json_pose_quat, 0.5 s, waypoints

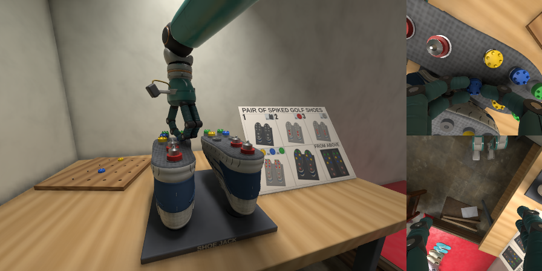R 412 -151 347, 0 0 -100, 1 100 0, 126, tips 0 -75 146, 12 74 147, -12 74 147. L 376 358 179, 0 0 -100, 5 100 0, 14, tips 0 17 130, 12 -14 131, -12 -13 131. Base. Head 46 11. Camera 172 67 257, 68 70 -19, 72 -70 0
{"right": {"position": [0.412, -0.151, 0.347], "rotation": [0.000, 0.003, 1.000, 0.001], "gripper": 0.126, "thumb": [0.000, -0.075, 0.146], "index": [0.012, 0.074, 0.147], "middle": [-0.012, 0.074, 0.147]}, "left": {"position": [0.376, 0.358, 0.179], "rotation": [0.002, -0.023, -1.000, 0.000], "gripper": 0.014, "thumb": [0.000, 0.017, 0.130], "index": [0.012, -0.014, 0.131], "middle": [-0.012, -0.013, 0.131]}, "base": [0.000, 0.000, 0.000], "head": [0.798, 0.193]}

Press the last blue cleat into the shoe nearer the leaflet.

{"left": {"position": [0.375, 0.358, 0.180], "rotation": [0.002, -0.023, -1.000, -0.001], "gripper": 0.028, "thumb": [0.000, 0.023, 0.130], "index": [0.012, -0.022, 0.131], "middle": [-0.012, -0.022, 0.131]}}
